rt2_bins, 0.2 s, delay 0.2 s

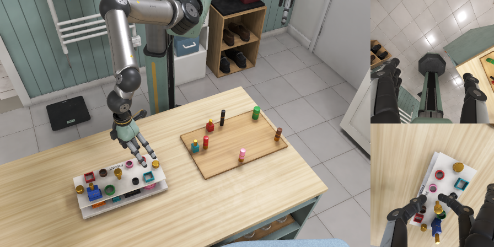R 7 -771 157, 1 -1 -100, 90 -43 1, 22, tips 0 -21 145, 23 103 129, 0 19 147, -23 103 129. L 484 28 315, 0 0 -100, 0 -100 0, 126, tips 0 76 145, 23 -74 147, 0 -74 147, -23 -74 147. Base. Camera 378 -1441 1122, -16 65 -75, 97 24 0

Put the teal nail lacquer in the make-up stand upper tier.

0 159 151 121 129 128 133 211 128 128 128 128 128 128 128 128 128 128 128 128 128 128 128 128 128 128 0 128 128 128 128 128 128 128 128 128 128 128 128 128 128 128
